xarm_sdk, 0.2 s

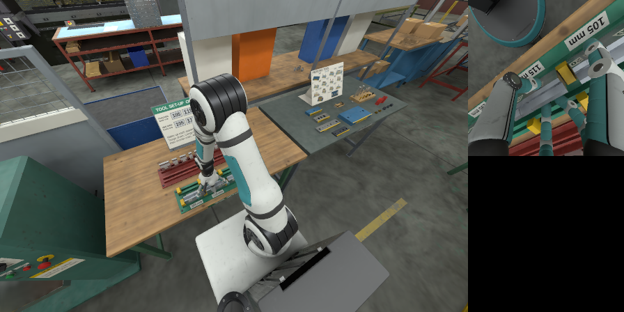R 436 64 57, 0 0 -100, 100 -1 0, 33, tips 0 -26 146, 89 -29 145, 13 19 146, -14 19 146, -94 -30 144. Camera 9 151 877, 54 -30 -79, -49 -87 0
arm.set_servo_cartesian([436.4, 63.8, 57.3, -179.8, 0.1, 89.2])
arm.set_gripper_position(177)
arm.move_thumb(0.0, -26.3, 145.9)
arm.move_index(89.3, -28.9, 144.7)
arm.move_middle(13.4, 19.3, 145.6)
arm.move_ring(-13.5, 19.3, 145.6)
arm.move_little(-93.7, -30.3, 143.7)

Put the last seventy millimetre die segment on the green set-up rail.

arm.set_servo_cartesian([441.8, 66.7, 89.5, -179.8, 0.1, 89.2])
arm.set_gripper_position(181)
arm.move_thumb(0.0, -26.3, 145.7)
arm.move_index(89.2, -28.8, 144.8)
arm.move_middle(13.9, 19.2, 145.5)
arm.move_ring(-14.0, 19.2, 145.5)
arm.move_little(-93.5, -30.1, 143.8)
